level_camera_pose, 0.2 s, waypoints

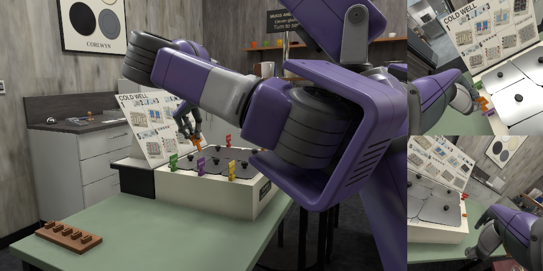R 384 183 1070, -9 99 14, -55 -17 82, 32, tips 16 15 124, 15 80 125, 6 44 75, -10 40 66. L -34 179 911, 24 97 4, 87 -20 -46, 0, tips 14 -37 124, 23 -50 126, 6 -52 125, -10 -42 56. Base. Camera 426, 0 19 98, 100 2 0
R596546518491599514445483582032t500500500i500500500m500500500r500500500 L491545478524597504587480454000t500500500i500500500m500500500r500500500 B500500500

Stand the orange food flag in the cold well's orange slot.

R596546518490599514445483582032m500500499r500501499 L498544486527596504586478454000t502486495i498509497m499506497r500501500
